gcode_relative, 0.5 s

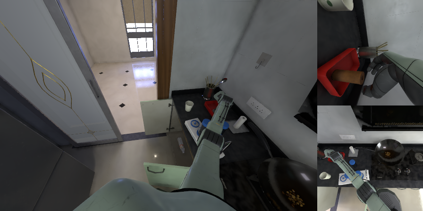R 961 209 145, 68 -30 -67, 47 88 8, 50, tips 20 22 149, 31 91 150, 8 91 150, -13 48 79. Base. Camera 84 62 766, 48 54 -69, 75 -66 0

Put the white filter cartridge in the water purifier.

G91 G1 X-5.0 Y-52.7 Z45.6 A8.2 B10.5 C-16.8 S57.3
M100 (thumb) 0.0 -1.9 0.0
M100 (index) 0.0 2.0 0.0
M100 (middle) 0.0 1.8 0.0
